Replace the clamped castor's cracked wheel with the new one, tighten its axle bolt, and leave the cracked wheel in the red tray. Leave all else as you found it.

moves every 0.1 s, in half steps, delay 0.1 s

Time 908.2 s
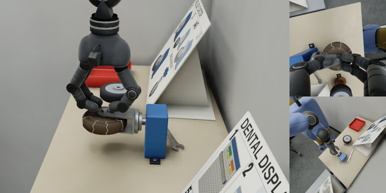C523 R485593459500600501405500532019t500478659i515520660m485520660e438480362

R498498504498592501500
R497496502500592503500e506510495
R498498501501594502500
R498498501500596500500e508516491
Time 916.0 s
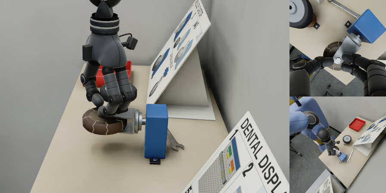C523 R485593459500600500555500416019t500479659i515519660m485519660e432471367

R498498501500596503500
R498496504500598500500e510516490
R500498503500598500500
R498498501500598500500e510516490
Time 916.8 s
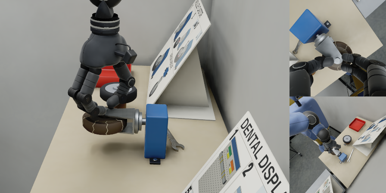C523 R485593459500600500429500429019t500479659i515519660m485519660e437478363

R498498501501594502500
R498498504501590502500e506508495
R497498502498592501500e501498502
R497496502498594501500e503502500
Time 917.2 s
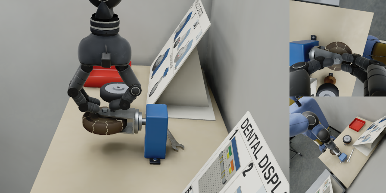C523 R485593459500600501400500501019t500479659i515519660m485519660e438481362

R497498502500596500500
R498498501500596500500e508516491
R500498500501596502500
R500496503500596500500e510514493
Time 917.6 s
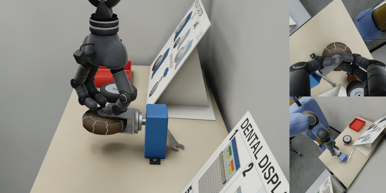C523 R485593459500600501426500567019t500479659i515519660m485519660e439482361

R498498501498596501500
R497498502498598501500e509514495
R497498502501596502500
R497498502500596500500e507514492
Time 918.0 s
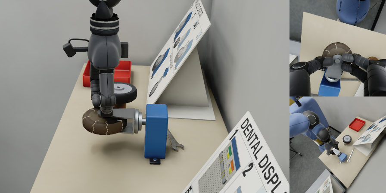C523 R485593459500600500490500599019t500479659i515519660m485519660e441484360

R498498501500598500500
R498500504500598500500e511514494
R500502503501596502500
R498502501500570503500e509512495
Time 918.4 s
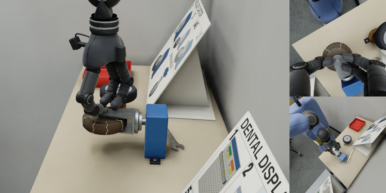C523 R485594459501600500559499581019t500479659i515519660m485519660e443487359

R498500501498532501500
hold
R497498502
R497498502500500500500
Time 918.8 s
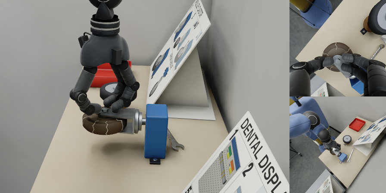C523 R485594459500600500576500565019t500479659i515519660m485519660e444488360

R498498501
Rt500506500i500495500m500495500
hold
Ri500495500m500495500
Rt500504500i500495500m500495500
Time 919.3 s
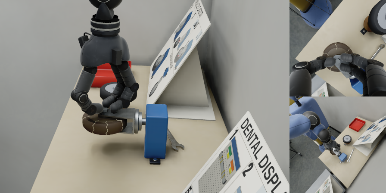C523 R485594459500600500576500565010t500483659i515516660m485516660e444488360

Ri500495500m500495500
Rt500498500i500495500m500495500
Ri500495500m500495500
Rt500501499i500500499m500500499
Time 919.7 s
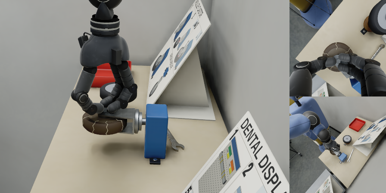C523 R485594459500600500576500565004t500483659i515509660m485509660e444488359

R497498502t500505498i500499499m500499499
Rt500506498i500499499m500499499e493496498
R497498502500498500500t500504499e486484501
R500496503500490500500e482476506
R500498503500480500500e488482504
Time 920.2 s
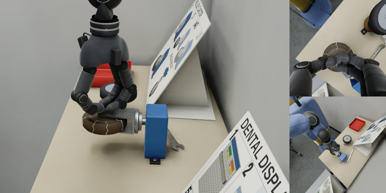C523 R484594459500600500575500566000t500487658i515508659m485509659e442486360

R500498503500464497500t500503499i500499500
R500498503502448499500m500499500
R500498503500426500500e496496501
R500500503499410498500
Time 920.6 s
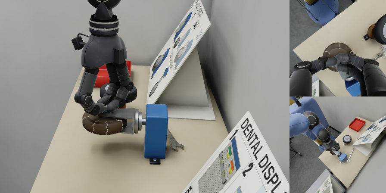C523 R484594459500600500561500579000t500487658i515508659m485508659e440483361

R498498504499400498500e491488505
R498498504500400500500
R498500504500404500500
R498500504502406499500
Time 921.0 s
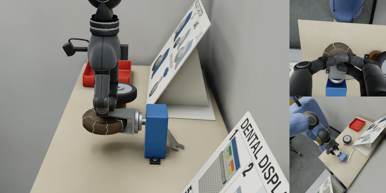C523 R485594459500600500490500600000t500486659i515507659m485507659e438480362

R496500505500406497500
R496500505499404498500
R496500505499400498500e498492507
R495500506500400500500
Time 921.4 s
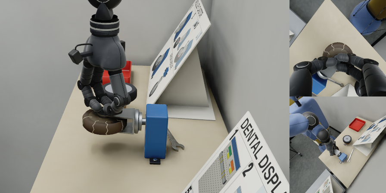C523 R485594459500600501428500570000t500486659i515507659m485507659e438480362

R495500506500400500500e492488506
R495500504499400498500e490488507
R494500505499400498500
R494500505500400500500e494490505
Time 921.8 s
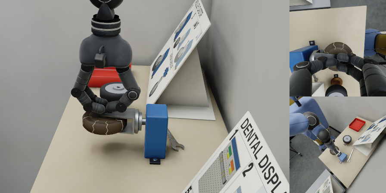C523 R485594459500600501400500504000t500486658i515507659m485507659e436477364

R494500502500400500500e489486506
R493500500500400497500
R493500500500400497500e491490505
R494500499499400498500
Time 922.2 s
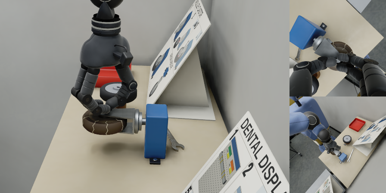C523 R485594460500600501424500435000t500486658i515507659m485507659e434474366

R496502501500400500500e492488509
R497502500500400500500
R496500498500400500500e490488507
R496500498499402498500
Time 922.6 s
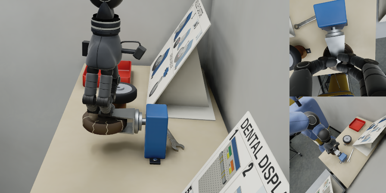C523 R485594460500600501488500401000t500487658i515507659m485507659e431470369

R497500500500400497500e490488507
R497502500502400499500
R497502500500400500500e490488510
R497500500500400500500
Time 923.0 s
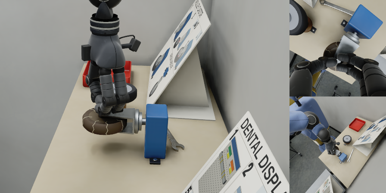C523 R485594460500600500558500418000t500487658i515507659m485507659e429467371

R499500498500400500500e489486511
R500502500500426500500i500499500
R498500501499464498500
hold
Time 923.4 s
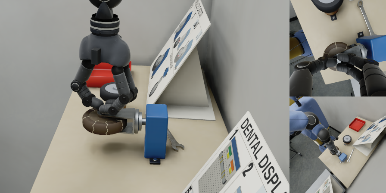C523 R484594459499600500596501472000t500488658i515508659m485507659e426463374

hold
hold
Rt500499500i500503500m500503500
Rt500494501i500508501m500509501
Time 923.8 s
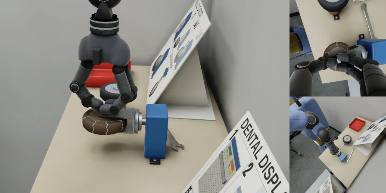C523 R484594459500600500597500476000t500488658i515508659m485507659e426463374

Rt500491501i500512501m500512501
R498500501t500492501
Rt500496500
hold
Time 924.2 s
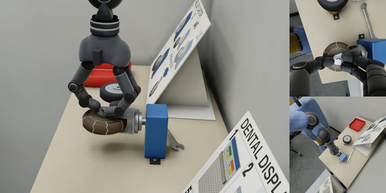C523 R485594459500600500597500476017t500479659i515518660m485518660e426463374

hold
R500496503500502500500
R500494503500512500500e515520481
R498492501500526500500e524534469
R497496500500544500500e517522479
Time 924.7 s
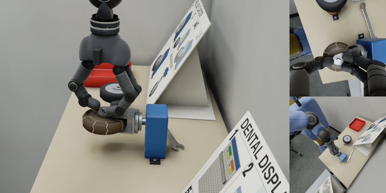C523 R485594460500600500596500472019t500479658i515520660m485519660e427465373

R498498501500562500500e505506496
R498496504500580500500
R498496504500592500500e510514490
R498498501498596501500
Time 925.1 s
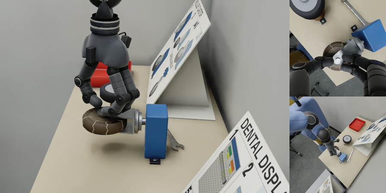C523 R485593459500600500574500433019t500479658i515520660m485519660e429467370

R497500502500598503500e516518488
R497500502501596502500
R498496501500598500500e512518486
R498496501498598501500
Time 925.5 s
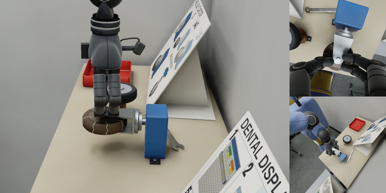C523 R485593459499600501511501401019t500479658i515520660m485519660e432471367

R497498502498596501500e513518490
R497500502500596500500
R498498501500596500500e510516490
R498496501500598500500
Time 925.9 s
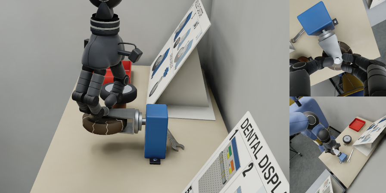C523 R485593459500600501442501418019t500479658i515520660m485519660e434474365

R500498503498598501500
R500498503498596501500e514518492
R500498503500596500500
R497498502500598500500e510514490
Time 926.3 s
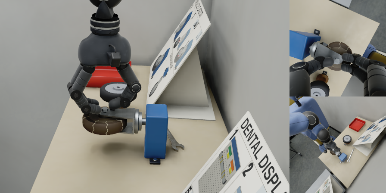C523 R485593459500600501402500478019t500479658i515520660m485519660e436477364

R496498501498598501500
R497496502498598501500e510514493
R500498503501596502500
R498498501500596500500e508516491
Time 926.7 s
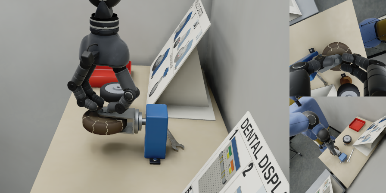C523 R485593459500600500413500549019t500479658i515520660m485519660e438480362

R498498501500596500500
R498496504500598500500e510514493
R497498502501598502500
R497498502500596503500e510514493
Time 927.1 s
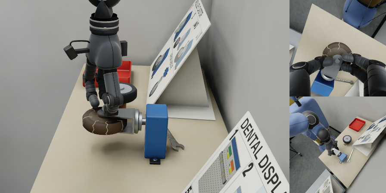C523 R485593459501600501468500595019t500479658i515520660m485519660e440483361

R498498501498596501500
R500498503500598500500e509514495
R498500501500598500500
R498502501500594500500e510516493
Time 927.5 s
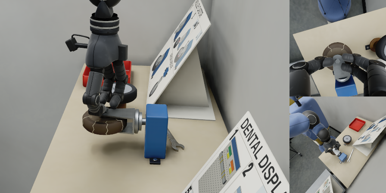C523 R485593459500600500540500592019t500479658i515520660m485519660e442486360

R497502502500564500500
R497500502500526500500
hold
hold
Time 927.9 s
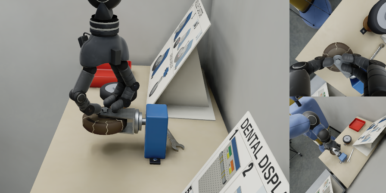C523 R485594459500600500577499564019t500479658i515520660m485519660e443487359

Rt500503500i500497500m500498500
Rt500506500i500495500m500495500
Ri500495500
Rt500504500i500495500m500495500
Rt500503500i500495500m500495500
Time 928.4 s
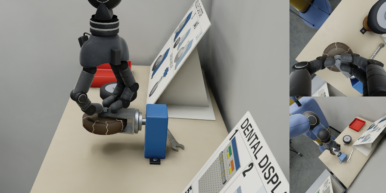C523 R485594459500600500577499564010t500483658i515516660m485516660e443488359

Rt500498500i500495500m500495500
Ri500495500m500495500
Ri500495500m500495500
Rt500503499i500499499m500500499
